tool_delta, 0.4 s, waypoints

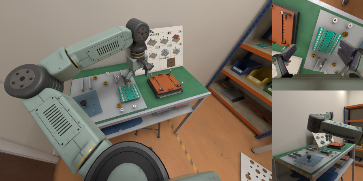R 6 375 412, 1 100 0, -80 1 -60, 120. Base. Camera 503, 0 74 67, 100 0 0

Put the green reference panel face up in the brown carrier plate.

R472542559500500536500
